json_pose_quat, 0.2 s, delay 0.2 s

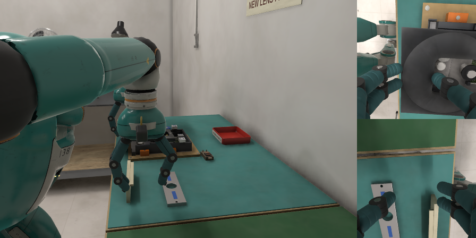R 355 -253 66, 0 -1 -100, -100 -7 0, 55, tips 0 -37 146, 12 35 147, -12 36 147. L 299 92 62, -8 -6 -99, 99 8 -8, 39, tips 0 29 145, 12 -27 146, -12 -27 146. Base. Camera 372 -767 324, 10 96 -26, 99 -10 0
{"right": {"position": [0.355, -0.253, 0.066], "rotation": [0.005, 0.732, -0.681, 0.003], "gripper": 0.055, "thumb": [0.000, -0.037, 0.146], "index": [0.012, 0.035, 0.147], "middle": [-0.012, 0.036, 0.147]}, "left": {"position": [0.299, 0.092, 0.062], "rotation": [0.007, -0.678, -0.734, 0.050], "gripper": 0.039, "thumb": [0.000, 0.029, 0.145], "index": [0.012, -0.027, 0.146], "middle": [-0.012, -0.027, 0.146]}, "base": [0.000, 0.000, 0.000]}

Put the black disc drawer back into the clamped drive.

{"right": {"rotation": [0.006, 0.731, -0.682, 0.003], "gripper": 0.056, "index": [0.012, 0.036, 0.147]}, "left": {"position": [0.300, 0.091, 0.057], "rotation": [0.025, -0.678, -0.734, 0.024], "gripper": 0.024, "thumb": [0.000, 0.016, 0.141], "index": [0.012, -0.017, 0.144], "middle": [-0.012, -0.016, 0.144]}}
